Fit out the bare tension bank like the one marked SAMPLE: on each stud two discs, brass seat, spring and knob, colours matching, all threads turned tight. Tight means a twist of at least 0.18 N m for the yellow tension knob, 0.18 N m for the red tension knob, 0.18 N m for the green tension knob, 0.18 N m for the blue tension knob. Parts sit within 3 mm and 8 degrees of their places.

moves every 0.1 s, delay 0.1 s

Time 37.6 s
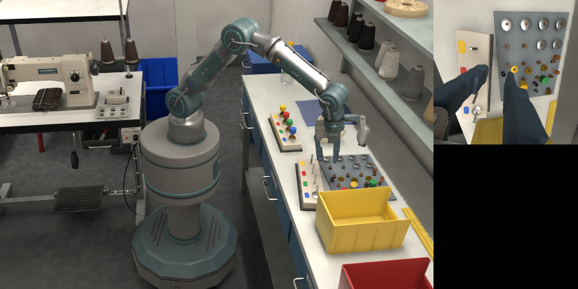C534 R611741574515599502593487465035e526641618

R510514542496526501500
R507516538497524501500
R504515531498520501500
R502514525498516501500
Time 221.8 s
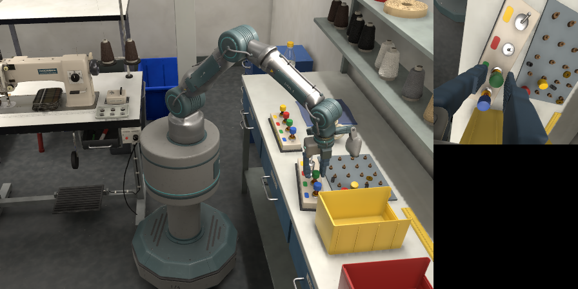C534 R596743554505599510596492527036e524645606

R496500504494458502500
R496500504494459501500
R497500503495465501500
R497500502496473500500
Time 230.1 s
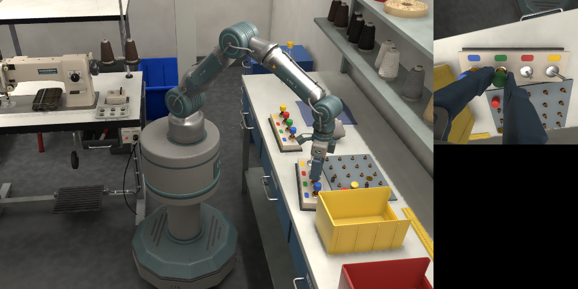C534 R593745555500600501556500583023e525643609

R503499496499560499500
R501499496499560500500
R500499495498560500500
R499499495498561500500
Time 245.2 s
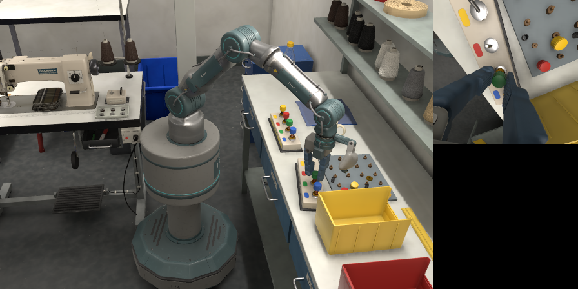C534 R594745550501600501564500423024e525645606

R493498500499560500500
R493498501499559500510
R493498502499552501509
R494498503500541501500
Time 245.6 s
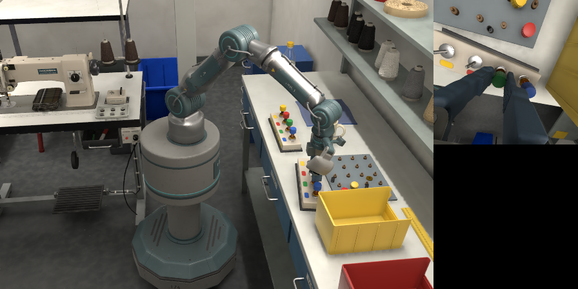C534 R591745549501600500483500401033e524644607

R497498503500524500500
hold
hold
hold
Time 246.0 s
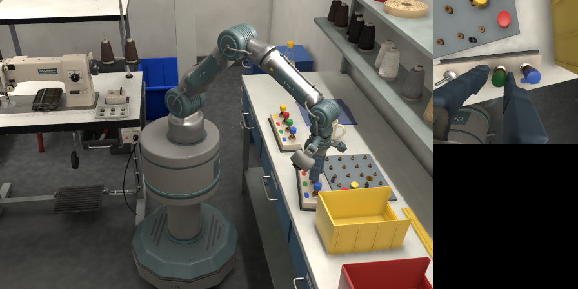C534 R590745550500600500455500411033e523644607

hold
hold
R501499500500483500500
R502499498500466500500
R505499498500452500500
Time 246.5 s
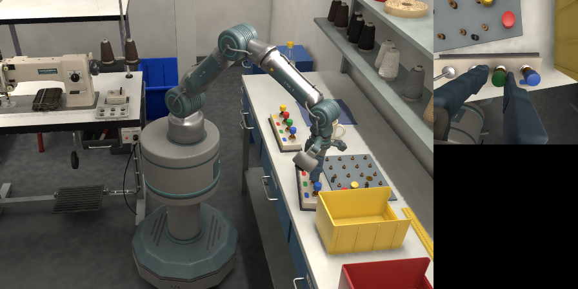C534 R591745549500600500476500403033e524644606

R507499499500445500500
R507498502500441500500
R506498504500440500500
R505498506500440500500
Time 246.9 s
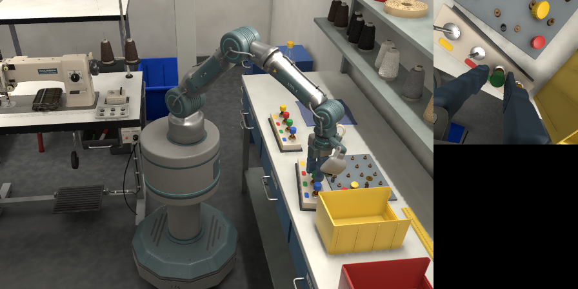C534 R594745549500600500556500417033e526646606

R505499507500440500500
R503499508500439500500
R502498509500439500500
R500498509501440500500
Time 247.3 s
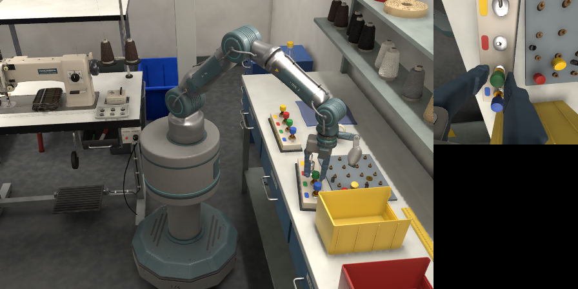C534 R596745552500600500600500491033e526645608

R498498509501440500500
R496499508500440500500
R494498508500440500500
R493499506500440500500
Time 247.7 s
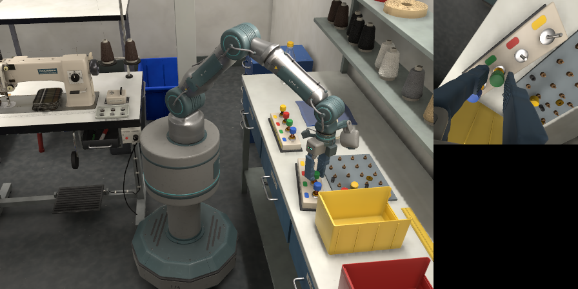C534 R594745555500600500571500570033e525643610

R492499505501440501500
R492498503501440501500
R491498502501440500500
R491498500500440500500
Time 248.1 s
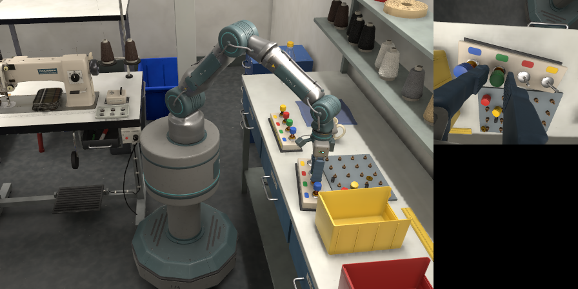C534 R591745556500600500491500600033e523642610

R491499498500440500500
R493499497500440501500
R494498495500440501500
R496498494500440500500
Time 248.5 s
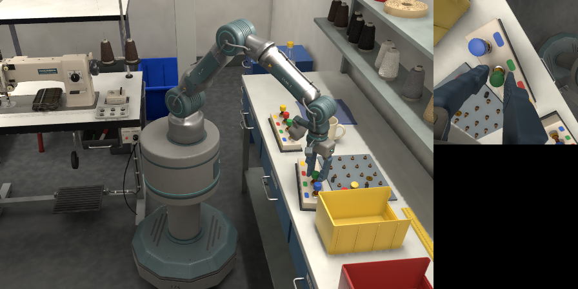C534 R589745555500600500418500557033e522641610

R496498493500440500500
R498499493500440500500
R500499494500441501481
R502499496500448501500
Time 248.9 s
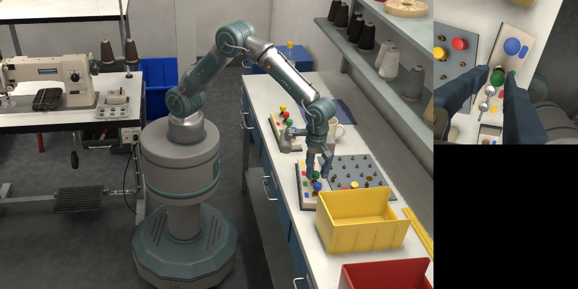C534 R588745552500600500403500474033e522642608

R504498498500459500500
R503498500500476500500
hold
hold
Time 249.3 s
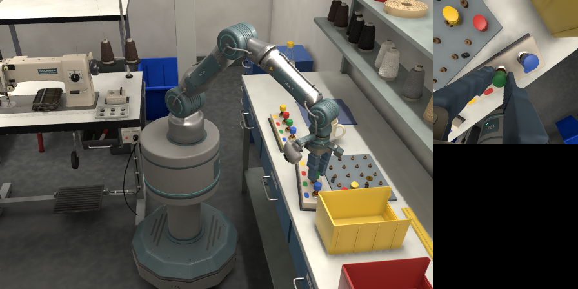C534 R589745551499600500421499439023e523643608

hold
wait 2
R499498502500516499500
R498498504499533499500
R498498505499547499500
